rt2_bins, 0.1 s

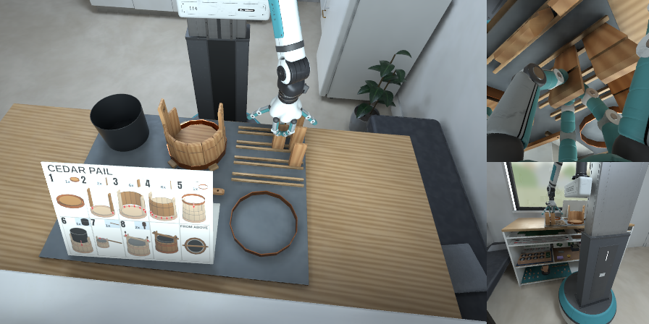R 521 268 950, -1 0 -100, 100 -6 -1, 8, tips 0 -13 146, 109 -36 132, 6 9 147, -7 9 146, -111 -36 131. Base. Camera 1164 150 1704, -56 -1 -83, -3 100 2

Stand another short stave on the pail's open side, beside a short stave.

0 128 128 132 128 128 128 255 128 128 128 125 129 130 128 128 128 128 128 128 129 128 129 128 128 128
